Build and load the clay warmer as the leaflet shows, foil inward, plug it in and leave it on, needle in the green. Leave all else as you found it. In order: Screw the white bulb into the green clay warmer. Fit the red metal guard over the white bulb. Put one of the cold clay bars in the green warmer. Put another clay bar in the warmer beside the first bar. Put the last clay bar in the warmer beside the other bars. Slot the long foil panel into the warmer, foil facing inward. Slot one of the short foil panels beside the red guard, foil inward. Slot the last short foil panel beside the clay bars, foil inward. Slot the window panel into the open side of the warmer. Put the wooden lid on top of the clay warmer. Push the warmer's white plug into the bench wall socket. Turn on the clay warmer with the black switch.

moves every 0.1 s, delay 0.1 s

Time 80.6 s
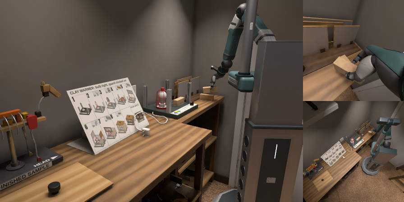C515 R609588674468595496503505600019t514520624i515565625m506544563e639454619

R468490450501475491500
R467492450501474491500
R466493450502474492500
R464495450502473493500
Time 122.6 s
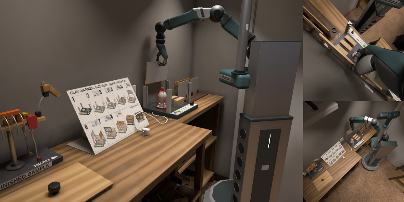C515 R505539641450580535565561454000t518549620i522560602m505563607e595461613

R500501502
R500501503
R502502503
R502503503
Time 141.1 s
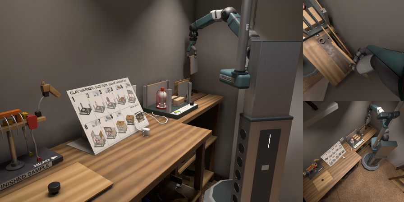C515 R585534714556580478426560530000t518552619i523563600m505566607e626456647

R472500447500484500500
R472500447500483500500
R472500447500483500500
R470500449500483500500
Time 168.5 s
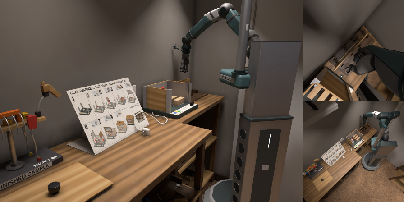C515 R556558690456580458557560556005t517548621i523566600m505569607e618453638

R507501514500554500500
R506502514499553500500
R505505515499553500500
R503513519499552500500
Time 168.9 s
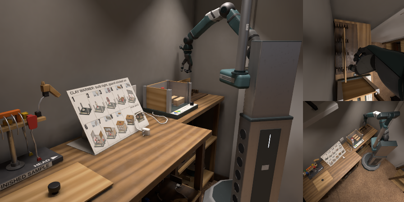C515 R558559697439580501580561500005t517548621i523566600m505569607e619453639

R500521522499549499500
R499528518499535499500
R498531512500520500500
R499524506501509500500
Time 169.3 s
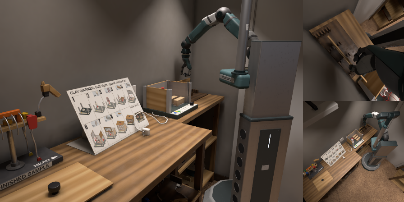C515 R558569706448580530569560460005t517548621i523566600m505569607e614461645

R500515502
R501506500500500500500
hold
hold
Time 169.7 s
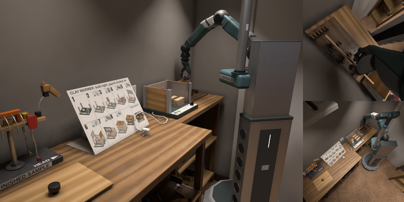C515 R558574707449580531568560458005t517548621i523566600m505569607e612463646

R500500500
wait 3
R500504500
R500508500
R500512500
R501514500
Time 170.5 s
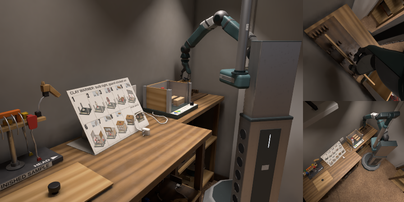C515 R558577707449580531568560458005t517548621i523566600m505569607e612465647

R501515500
R501515500501500501500
R501512500
R500507500
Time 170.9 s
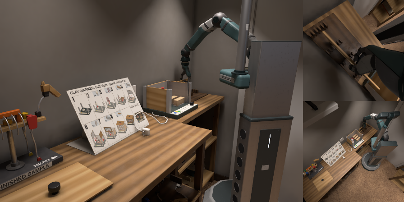C515 R558583707448580532568561459005t517548621i523566600m505569607e610467649

R500503499
hold
hold
R501500500
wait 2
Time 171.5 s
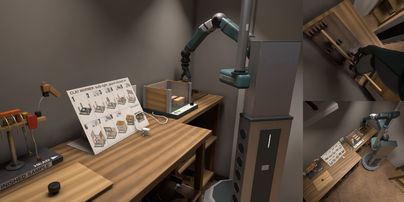C515 R558583706448580532568561459005t517548621i523566600m505569607e610468649

R500500500t503514493
hold
hold
Rt503514491i500499500
Rt504518487
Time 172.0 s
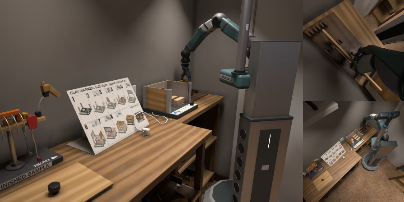C515 R558583706448580532568561459000t519555617i523567600m505570606e610468649

Rt504521484
Rt504521484
Rt504521484
Rt503520485
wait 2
R498499502
R496495503
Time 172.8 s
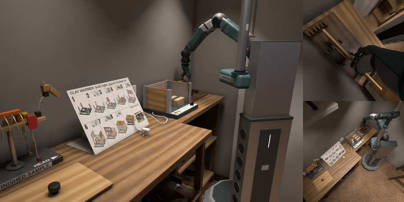C515 R558583707448580532568560458000t519556617i523568599m505571606e610468649

R497484502
R499473501
R500463500
R500457500
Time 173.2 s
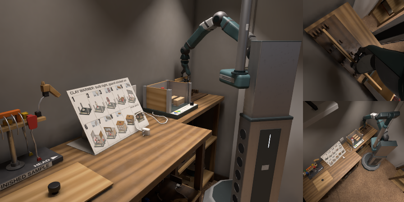C515 R557573707448580532568561459000t519556617i523568599m505571606e612464646

R500450500
R500445500
R500443500
R501443498500498500500
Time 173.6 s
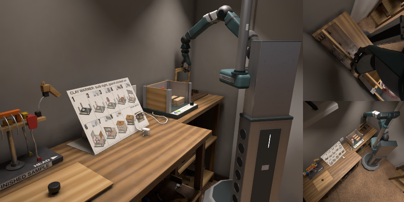C515 R557551707448579532568561459000t519556617i523568600m505571606e618455640

R506449489500493500500
R513458478500486499500
R521475465499478499500
R525490456500471500500
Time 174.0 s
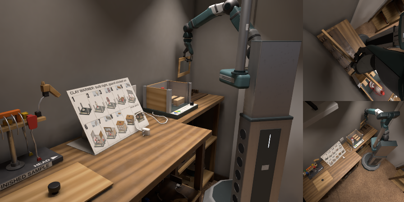C515 R562534698443580521575560472000t519556617i523568600m505571606e626445631

R523499452500465500500
R517500451500461499500
R505500453499457499500
R494500456499453499500
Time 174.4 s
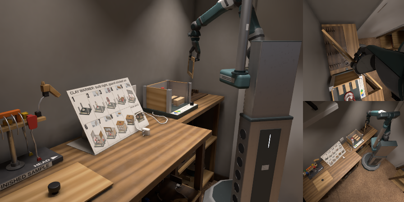C515 R568534676441580489578561516000t519556617i523568600m505571606e636438619

R486500459500451499500
R482500460500450500500
R481499461500450500500
R480499461500451500500
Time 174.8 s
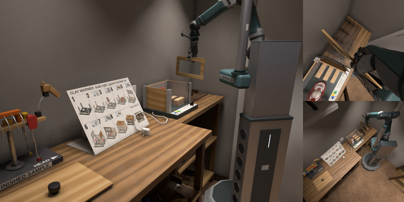C515 R562534658463580452548560563000t519556617i523568600m505571606e635437615

R480499460500451500500
R480500459500451500500
R480500457500451500500
R479500454500451500500
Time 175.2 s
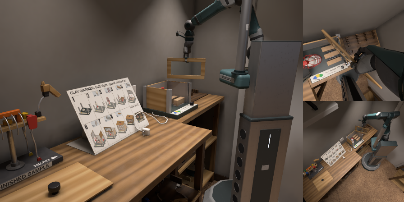C515 R555534640504580440495560580000t519556617i523568600m505571606e630438612

R478499450500451499500
R478500448499451499500
R480502448499453499500
R482503452499457500500
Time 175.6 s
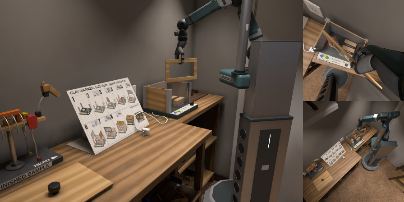C515 R548534619543579457445561557000t519556617i523568600m505571606e623441607

R489505470500473500500
R496507489500490500500
R500505500
hold
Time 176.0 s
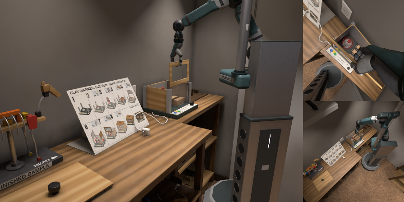C515 R545537612553579468433562542000t519556617i523568600m505571606e619442605

hold
hold
hold
hold
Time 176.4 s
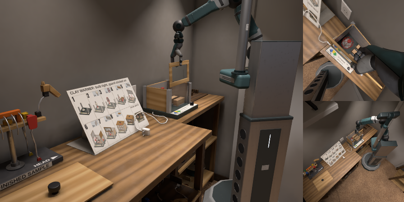C515 R545537612552579468433562542000t519556617i523568600m505571606e619442605

hold
R504501499501501504500
R508503499501502507500
R508503500501502506500
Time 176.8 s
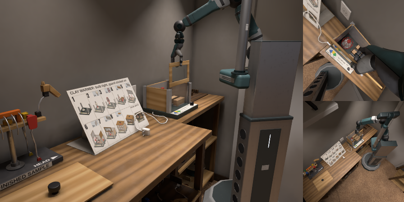C515 R546538612548582468431558543000t519556617i523568600m505572606e622440605

R504503500
hold
hold
hold
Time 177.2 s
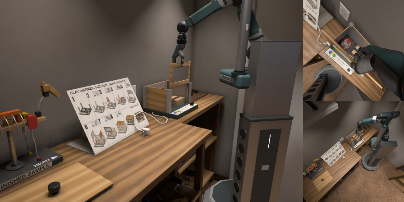C515 R547539612546583468430556544000t519556617i523568600m505572606e624440605

hold
R500500501
hold
hold
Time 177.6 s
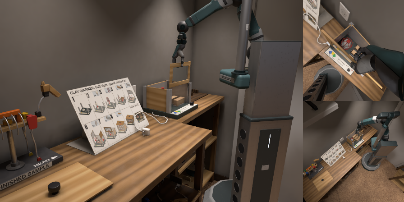C515 R547539612546583468430556544000t519556617i523568600m505572606e623440605

hold
R499499499
hold
R499500499
R500502500
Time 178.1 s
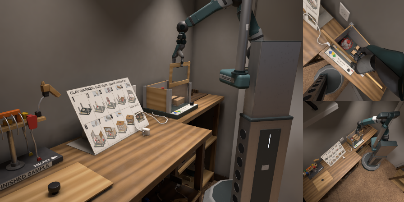C515 R547539611546583468430556544000t519556617i523568600m505572606e623440605

R500503500
R501503500
R502502502
R503501503
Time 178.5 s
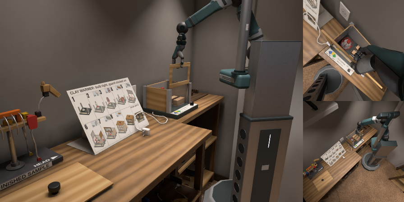C515 R547540612546583468430556544000t519556617i523568600m505572606e623440605

R502502503
R501503501
R500504500
R500503500
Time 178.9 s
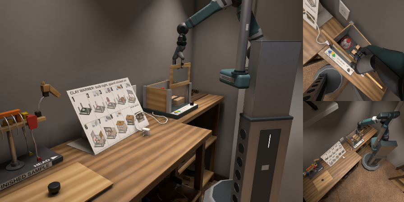C515 R547541612546583468430556544000t519556617i523568600m505572606e622440605

R500504500
R500504499
R500503499
hold
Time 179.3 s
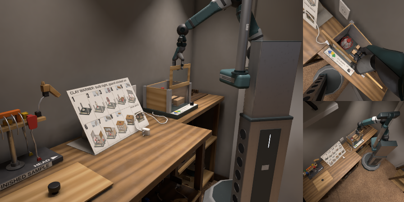C515 R547543612546583468430556544000t519556617i523568600m505571606e622441605

hold
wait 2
R500504500
R499509499
R499515499
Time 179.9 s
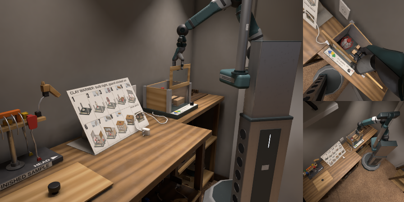C515 R547544612546583468430556544000t519556617i523568600m505571606e621441605

R499519499
R499523499500499501500
R499527499
R500533500
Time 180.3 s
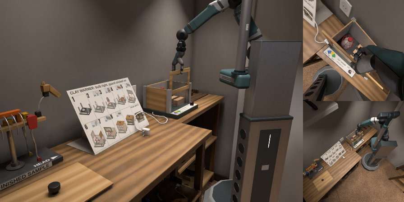C515 R547553612546583468430556544000t519556617i523568600m505571606e616444606

R500538500
R499539500
R500538500
R500531500
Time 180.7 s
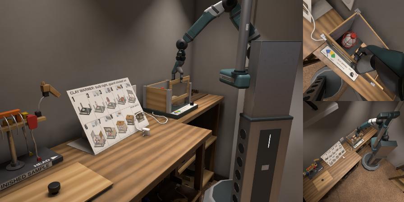C515 R547569612546583468430556544000t518556617i523568600m505571607e607449608

R500523500t502507496
R500514500t503509496
R500507500t503512495
Rt503513494
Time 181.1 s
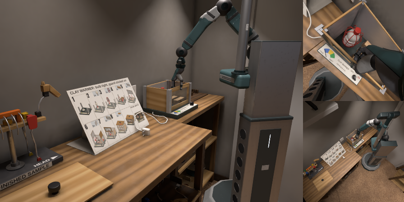C515 R547578612546583468430556544000t519555618i523568600m505571607e603453608

Rt504516491
Rt504518488
hold
Rt499494503i500499500m500499500
Rt501486504
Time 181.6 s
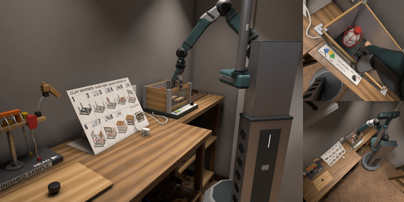C515 R547578612546583468429556544000t519556619i523568601m505571607e603453608

Rt504480506
Rt504479505i500501500m500501500
Rt499479504i500501500m500501500
Rt496480502
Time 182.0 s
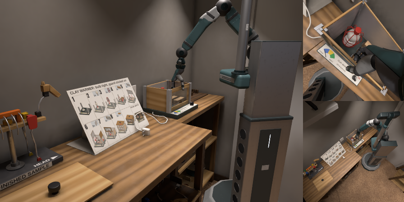C515 R547578612546583468429556544022t522533625i523568601m505571607e603453608

Rt495482501
Rt496483499
Rt497483498
Rt498487498
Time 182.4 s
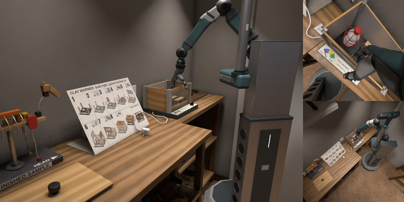C515 R547578612546583468429556544044t517511625i523568601m505571607e603453608

hold
hold
R499496501
R497489501
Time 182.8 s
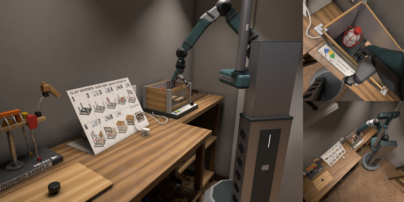C515 R546577612546583468430556544051t516503624i523568601m505571607e604452608

R495478499500499501500
R493470494500496502500
R482473481501489506500
R471480468502483511500
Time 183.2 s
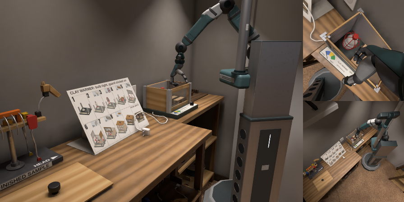C515 R542567609545585472424552539052t516503624i523568601m505571607e608449606

R463487460503479514500
R462490458503478515500
R462491458503479516500
R462492458503480516500
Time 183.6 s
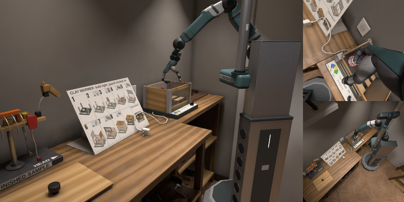C515 R526562593532594489407533515052t516503624i523568601m505571607e607449598

R462492457504480516500
R464492458504481515500
R472494467503486512500
R482496478501491509500
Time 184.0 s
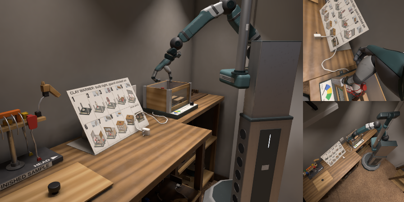C515 R511559578514599500401514491052t516503624i523568601m505571607e603452592

R491499489500496505500
hold
R500500498
hold
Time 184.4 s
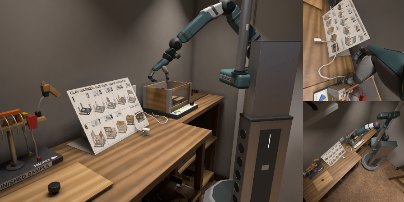C515 R508559575510600501401510487052t516503624i523568601m505571607e603453591

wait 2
Rt500499500i500501503m500499500
Rt500496500i499507514m500492496
Rt500491500i496521523m500484489
Rt500487499i494532519m501476475
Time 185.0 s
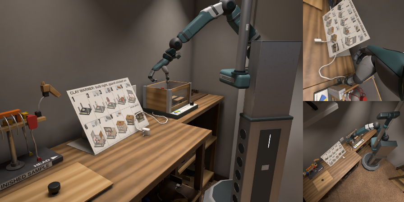C515 R508559575509600501401509487054t516501624i523573611m505567605e603453591

Rt500488499m501480473
Ri495514500m501490483
Ri497505498m500498493
Rm500499495
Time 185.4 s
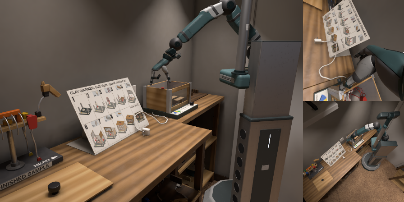C515 R508559575509600501401509487071t515488623i516603625m506545578e603453591

hold
Ri500503499
hold
B497500499
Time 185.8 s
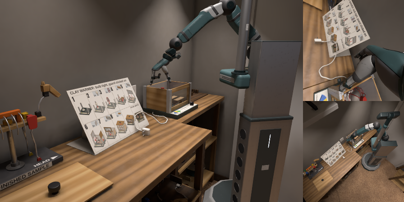C515 R508559575509600501401509487071t515488623i515603624m506544574e603453591

B487500497
B471500496
B456500500
B448499502
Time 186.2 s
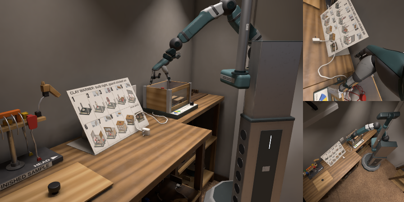C515 R509559573510600500401510491072t516488623i515605624m506544574e604453583

B449499501
B457498500
B471498501
B487498502
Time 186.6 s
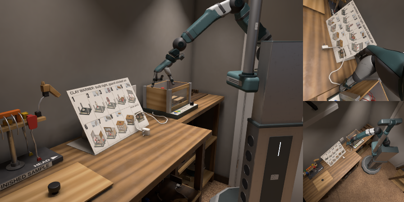C515 R512559555509600501401509492072t516488623i515605624m506544574e607453566

R500500502 B493498498
B488498488
B477499478
B466499472
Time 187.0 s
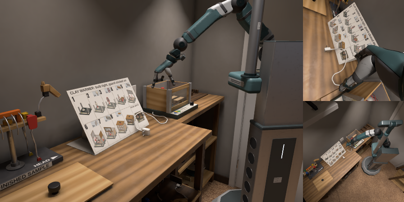C515 R512559553510600500401510494072t516488623i515605624m506544574e608453562

B457499466
R500500501 B450500459
B443501451
B438502447
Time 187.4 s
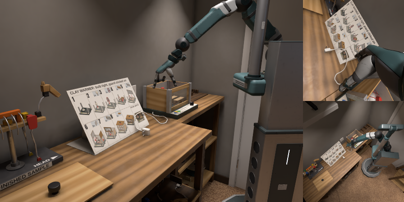C515 R514559550509600499401509504072t516488623i515605624m506544574e610453547

B434502444
R500500500500500500500 B430503442
B428503441
B429503441
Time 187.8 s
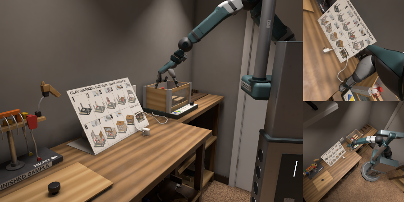C515 R517559545509600498402509520072t516488623i515605624m506544574e611453527

B430503442
B433503444
B436503447
B442502451
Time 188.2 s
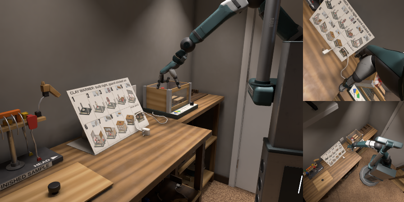C515 R518559540509600497407509536072t516488623i515605624m506544574e609453508

B448502457
B455502463
B464501469
R500500500 B473501478
